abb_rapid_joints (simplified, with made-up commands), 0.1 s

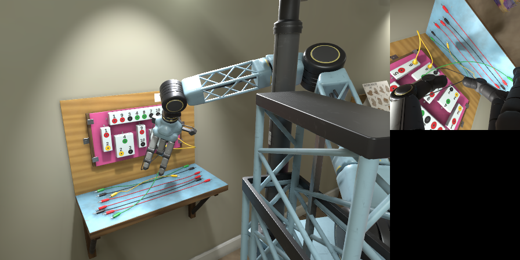R joints -70 52 87 108 -90 70 -62, -323 638 977, -8 58 -81, -45 -75 -49, 31, tips 0 -28 158, 30 125 157, 0 26 160, -30 125 157. Torso joints 332. Base. Camera -375 -359 1342, 16 94 -29, 98 -17 -1
MoveAbsJ [-69.7,51.5,87.3,107.9,-90.3,70.1,-61.5], v10, fine, tool0;
g_MoveTo 30.6;
Set_thumb [0.0,-27.9,157.8];
Set_index [30.3,124.6,156.5];
Set_middle [0.0,26.0,160.1];
Set_ring [-30.3,124.6,156.6];
Set_torso [332.5];
Set_base [0.0,0.0,0.0];

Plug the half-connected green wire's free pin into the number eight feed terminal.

MoveAbsJ [-69.0,56.1,89.8,109.1,-88.0,65.9,-66.7], v300, fine, tool0;
g_MoveTo 30.5;
Set_thumb [0.0,-27.8,157.8];
Set_middle [0.0,25.8,160.0];
Set_ring [-30.3,124.2,157.0];
Set_base [-0.1,0.0,0.0];
